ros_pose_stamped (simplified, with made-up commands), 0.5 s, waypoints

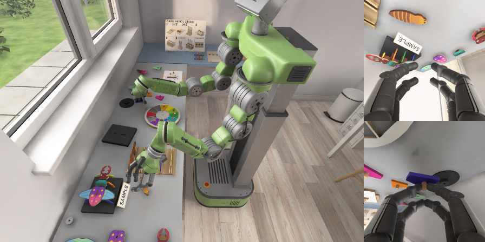R 644 -209 83, 32 -55 -77, 86 50 0, 6, tips 18 -11 146, 18 12 146, -18 6 143, -18 -6 143. L 529 457 154, 50 40 -77, -61 79 0, 25, tips 18 21 146, 18 -21 147, -18 -20 147, -18 20 147. Base. Camera 355 803 840, -1 -72 -70, -100 0 2
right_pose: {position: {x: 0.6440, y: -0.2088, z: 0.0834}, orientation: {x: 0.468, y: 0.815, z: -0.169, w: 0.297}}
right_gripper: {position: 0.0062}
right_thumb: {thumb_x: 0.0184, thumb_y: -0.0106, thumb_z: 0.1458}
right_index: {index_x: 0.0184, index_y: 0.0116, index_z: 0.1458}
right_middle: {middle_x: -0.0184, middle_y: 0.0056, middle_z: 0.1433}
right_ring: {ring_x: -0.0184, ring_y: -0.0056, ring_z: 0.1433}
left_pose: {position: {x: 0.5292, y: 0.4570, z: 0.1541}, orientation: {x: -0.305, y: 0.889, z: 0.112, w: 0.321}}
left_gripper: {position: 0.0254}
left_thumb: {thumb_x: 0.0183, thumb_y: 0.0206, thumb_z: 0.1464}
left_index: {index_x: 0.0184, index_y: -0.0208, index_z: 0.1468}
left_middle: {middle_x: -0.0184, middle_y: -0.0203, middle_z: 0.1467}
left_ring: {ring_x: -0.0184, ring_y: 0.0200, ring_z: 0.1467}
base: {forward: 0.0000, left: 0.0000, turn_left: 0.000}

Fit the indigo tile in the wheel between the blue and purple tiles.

right_pose: {position: {x: 0.5877, y: -0.1391, z: 0.1052}, orientation: {x: 0.229, y: 0.911, z: -0.089, w: 0.331}}
right_gripper: {position: 0.0000}
right_thumb: {thumb_x: 0.0184, thumb_y: 0.0016, thumb_z: 0.1405}
right_index: {index_x: 0.0184, index_y: -0.0065, index_z: 0.1377}
right_middle: {middle_x: -0.0184, middle_y: -0.0065, middle_z: 0.1373}
right_ring: {ring_x: -0.0184, ring_y: 0.0064, ring_z: 0.1373}
left_pose: {position: {x: 0.5285, y: 0.4571, z: 0.1546}, orientation: {x: -0.305, y: 0.889, z: 0.112, w: 0.322}}
left_gripper: {position: 0.0256}
left_thumb: {thumb_x: 0.0183, thumb_y: 0.0208, thumb_z: 0.1464}
left_index: {index_x: 0.0184, index_y: -0.0211, index_z: 0.1469}
left_middle: {middle_x: -0.0184, middle_y: -0.0206, middle_z: 0.1469}
left_ring: {ring_x: -0.0184, ring_y: 0.0203, ring_z: 0.1468}
base: {forward: -0.0001, left: 0.0002, turn_left: 0.000}
